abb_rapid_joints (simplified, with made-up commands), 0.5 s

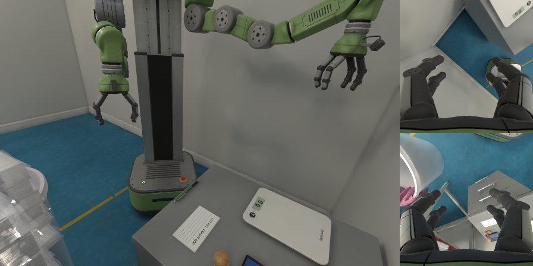R joints -11 -31 82 68 117 149 24, 456 -133 326, 11 -1 -99, -26 97 -4, 91, tips 18 -56 147, 18 51 147, -18 51 147, -18 -51 147. L joints 40 88 -27 58 106 164 156, 554 598 477, 0 0 -100, 0 -100 0, 90, tips 18 56 147, 18 -51 147, -18 -51 147, -18 51 147. Torso joints 583. Camera 1094 42 581, -88 17 -44, 16 99 5
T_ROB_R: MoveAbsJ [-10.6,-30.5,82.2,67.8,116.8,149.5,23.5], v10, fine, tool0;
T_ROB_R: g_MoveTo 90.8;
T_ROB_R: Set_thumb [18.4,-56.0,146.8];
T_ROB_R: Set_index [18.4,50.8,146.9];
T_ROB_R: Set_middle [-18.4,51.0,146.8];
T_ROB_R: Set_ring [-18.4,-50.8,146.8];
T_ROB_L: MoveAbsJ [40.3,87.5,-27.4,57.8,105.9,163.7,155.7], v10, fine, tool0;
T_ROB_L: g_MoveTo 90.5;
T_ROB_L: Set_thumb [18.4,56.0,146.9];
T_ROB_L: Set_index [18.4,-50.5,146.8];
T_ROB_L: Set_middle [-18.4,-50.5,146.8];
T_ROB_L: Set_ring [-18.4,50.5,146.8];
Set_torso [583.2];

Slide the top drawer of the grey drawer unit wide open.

T_ROB_R: MoveAbsJ [-22.7,-10.8,64.5,64.9,126.6,133.5,31.0], v300, fine, tool0;
T_ROB_R: g_MoveTo 55.6;
T_ROB_R: Set_thumb [18.4,-39.6,146.8];
T_ROB_R: Set_index [18.4,28.9,146.8];
T_ROB_R: Set_middle [-18.4,29.2,146.8];
T_ROB_R: Set_ring [-18.4,-29.0,146.8];
T_ROB_L: MoveAbsJ [40.3,88.0,-28.1,58.1,105.8,163.9,155.5], v10, fine, tool0;
T_ROB_L: g_MoveTo 53.7;
T_ROB_L: Set_thumb [18.4,39.3,140.2];
T_ROB_L: Set_index [18.4,-27.7,130.6];
T_ROB_L: Set_middle [-18.4,-27.7,130.6];
T_ROB_L: Set_ring [-18.4,27.8,130.6];
